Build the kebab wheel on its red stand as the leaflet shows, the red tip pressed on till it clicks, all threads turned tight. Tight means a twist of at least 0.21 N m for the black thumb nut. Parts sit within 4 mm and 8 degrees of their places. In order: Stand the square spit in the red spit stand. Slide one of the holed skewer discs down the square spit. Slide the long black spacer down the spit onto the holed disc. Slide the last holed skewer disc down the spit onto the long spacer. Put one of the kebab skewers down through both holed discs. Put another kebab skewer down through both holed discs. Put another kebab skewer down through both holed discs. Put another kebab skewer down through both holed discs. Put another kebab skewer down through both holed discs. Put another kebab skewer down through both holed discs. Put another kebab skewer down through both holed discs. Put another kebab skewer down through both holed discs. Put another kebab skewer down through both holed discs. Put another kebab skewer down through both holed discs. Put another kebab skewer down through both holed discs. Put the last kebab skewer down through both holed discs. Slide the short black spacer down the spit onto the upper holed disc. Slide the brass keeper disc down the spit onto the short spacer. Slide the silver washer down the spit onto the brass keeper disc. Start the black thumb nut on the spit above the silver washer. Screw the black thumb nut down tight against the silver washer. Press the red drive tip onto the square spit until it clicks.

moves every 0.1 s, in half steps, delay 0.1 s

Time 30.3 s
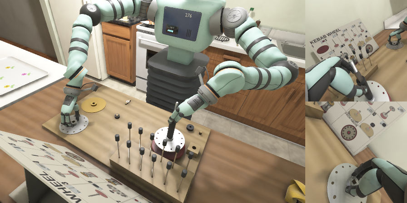C538 R428629370505600499468500405024t513521605i518557605m503557606e435544455 L526593346470591527569502572022t513485605i513438606m505463555e622564381

Rm500497499 L559500465518490523500m500500504
R500496503t500509498m500496499 L562516464520488527500m500501504
R500490503t500507499i499496499m501497500 L561522466521488528500
R505478504 L561524466521488528500
R523456500500498500500 L559524465521488528500
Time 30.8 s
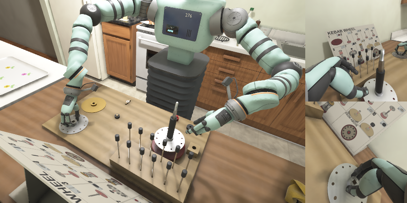C538 R428629370505600499468500405022t513522604i518555605m503556605e435544455 L540594336448577538562503579025t513487605i513435606m505464562e631568388

R545438494500496500500 L559524465522488527500
R570432490500494500500 L560526467522488527500
R585436487500494500500t500508498i500495499m500496498 L557524471520488527500
R592440484500492500500t501509498 L545518477516490522500
R592440484500492500500m500495498 L530512483512494514500
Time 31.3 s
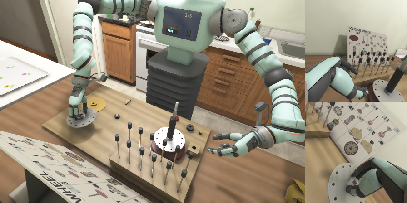C538 R444613366504600499473500404021t513522605i518554605m504556605e437530452 L557601325425549545551500586025t513487605i513435606m505464562e631578393

R591442486501492498500 L513504492505496506500
R589442485501492498500m500496499
R589440485498492499500t500509498 L499496504500500500500
R591440486498492499500
R591440486500492500500
